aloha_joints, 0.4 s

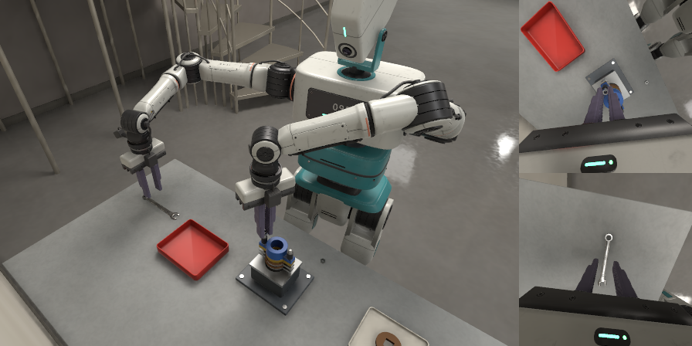R joints 99 76 -108 89 -88 81 -72, 435 -494 922, 0 0 -100, -100 9 0, 35. L joints 122 -4 -122 75 -48 70 121, 465 -44 1025, 0 0 -100, -86 52 0, 12. Torso joints 396. Base. Camera 952 241 1671, -66 -41 -63, -53 85 1
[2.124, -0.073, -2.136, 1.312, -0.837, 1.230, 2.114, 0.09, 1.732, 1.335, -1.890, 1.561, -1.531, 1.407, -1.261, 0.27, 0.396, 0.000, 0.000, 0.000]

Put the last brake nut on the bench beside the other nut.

[2.181, 0.087, -2.033, 1.579, -0.931, 1.239, 1.737, 0.00, 1.732, 1.335, -1.890, 1.561, -1.532, 1.407, -1.260, 0.27, 0.396, 0.000, 0.000, 0.000]
